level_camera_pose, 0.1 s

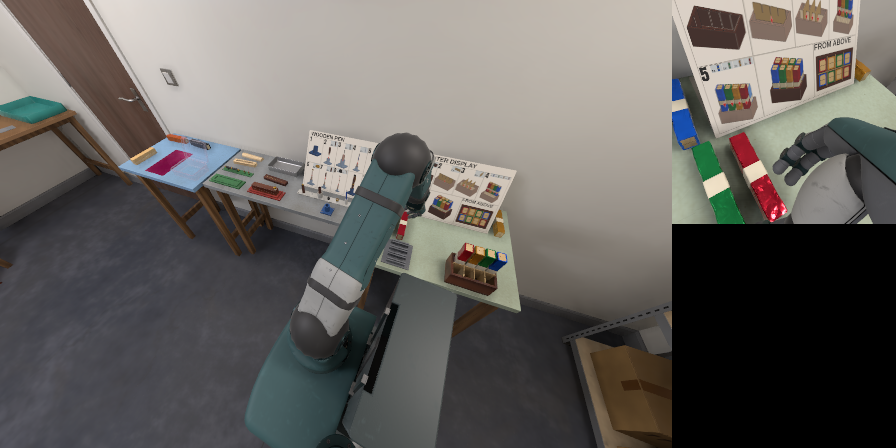R 286 699 638, -37 88 30, 93 32 20, 48, tips 15 16 125, 24 78 125, 6 78 125. Base. Head -64 50. Camera 855, 0 77 64, 100 0 0
R572675410463588530593532520048t500500500i500500500m500500500 B500500500 E500500

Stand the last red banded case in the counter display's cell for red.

B507500492
